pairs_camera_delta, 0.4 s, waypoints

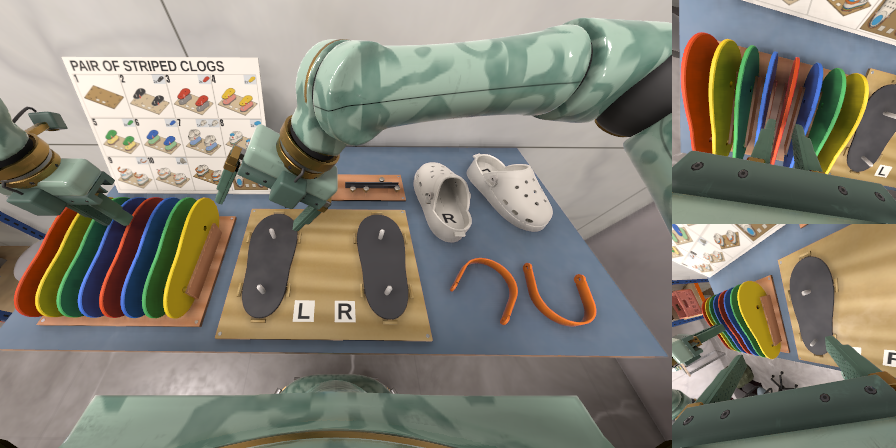R -111 -22 345, -58 47 67, 81 34 47, 110. L -394 -11 396, 0 49 87, 100 1 0, 24. Base. Head 0 55. Camera 456, 0 -57 -82

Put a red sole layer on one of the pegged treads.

R: position x=+0 y=+0 z=+0 rotation rx=+0.0 ry=+0.1 rz=+0.0 | L: position x=+0 y=+31 z=+39 rotation rx=+0.0 ry=+0.3 rz=+0.4 | base forward=+0 left=+0 turn_left=+0.0
